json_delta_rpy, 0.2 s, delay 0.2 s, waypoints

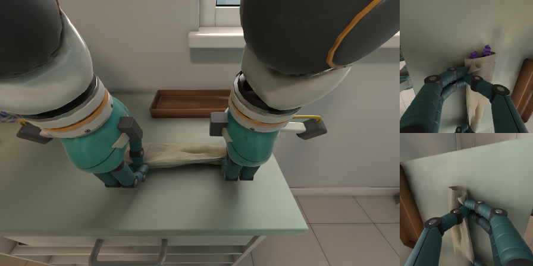R 365 -59 828, 31 -1 -95, -95 1 -31, 0, tips 0 -3 142, 12 5 145, -12 6 145. L 354 111 828, 29 0 -96, 96 -1 29, 0, tips 0 3 141, 12 -5 144, -12 -6 145. Base. Head 0 42. Camera 192 0 1050, 74 0 -67, 0 -100 0

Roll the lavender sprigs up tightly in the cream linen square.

{"right": {"position": {"x": -1.4, "y": 0.1, "z": -2.1}, "rotation": {"roll": 0.5, "pitch": 2.0, "yaw": 0.0}, "thumb": {"thumb_x": 0.0, "thumb_y": 11.0, "thumb_z": -6.0}, "index": {"index_x": 0.0, "index_y": -11.0, "index_z": -5.0}, "middle": {"middle_x": 0.0, "middle_y": -11.0, "middle_z": -5.0}}, "left": {"position": {"x": -2.4, "y": 0.0, "z": -2.1}, "rotation": {"roll": 0.0, "pitch": 2.5, "yaw": 0.0}, "thumb": {"thumb_x": 0.0, "thumb_y": -10.0, "thumb_z": -5.0}, "index": {"index_x": 0.0, "index_y": 10.0, "index_z": -5.0}, "middle": {"middle_x": 0.0, "middle_y": 12.0, "middle_z": -5.0}}, "base": {"forward": 0.0, "left": -0.5, "turn_left": 0.0}}
